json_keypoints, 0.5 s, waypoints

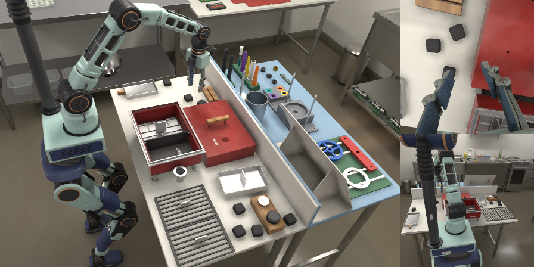R 571 104 974, -1 0 -100, 44 -90 0, 54. Base. Camera 54 -1099 1940, 30 65 -70, 93 -37 6
{"arm": {"points": [572.3, 104.6, 1094.2, 554.4, 137.3, 974.3, 586.7, 70.8, 974.1]}, "base": [0.0, 0.0, 0.000]}

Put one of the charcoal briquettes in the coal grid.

{"arm": {"points": [629.7, 143.4, 1008.1, 609.5, 174.6, 888.1, 649.8, 112.5, 888.0]}, "base": [-0.1, 0.0, 0.000]}
